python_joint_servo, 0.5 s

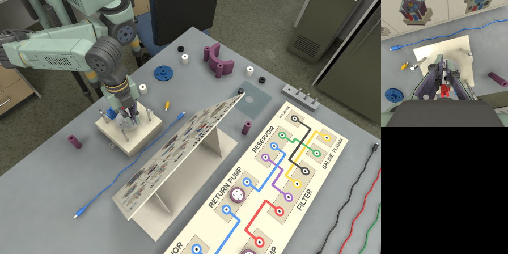R joints 101 104 -63 119 -70 98 -142, 554 -236 110, 15 -4 -99, -23 -97 0, 7. Torso joints 602. Base. Camera 938 -418 783, -29 37 -88, 75 66 3
arm.servo_j([1.760, 1.818, -1.104, 2.082, -1.214, 1.711, -2.486])
arm.gripper.move(0.007)
torso.move(0.602)
base.move(0.000, 0.000, 0.000)

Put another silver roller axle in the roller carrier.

arm.gripper.move(0.022)
